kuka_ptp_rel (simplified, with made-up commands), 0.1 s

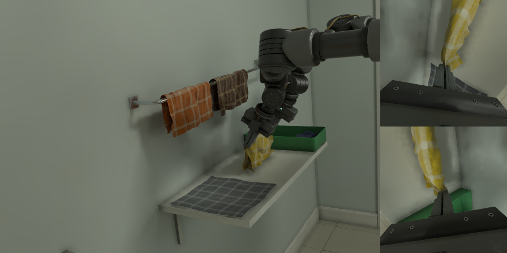R joints 93 18 -114 87 -54 -26 66, 673 -151 931, 53 0 -85, 85 1 53, 2. L joints 91 4 -112 77 -59 -25 72, 671 52 931, 53 0 -85, -85 0 -53, 2. Torso joints 783. Base. Camera 41 1253 1339, 57 -79 -23, -82 -56 -12

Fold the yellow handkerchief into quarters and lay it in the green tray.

R: PTP_REL {A1 -0.57, A2 0.19, A3 -0.25, A4 1.60, A5 0.17, A6 -2.30, A7 0.93}
R: GRIP(3.6)
L: PTP_REL {A1 -0.55, A2 0.38, A3 -0.34, A4 1.93, A5 0.11, A6 -2.23, A7 1.27}
L: GRIP(0.0)
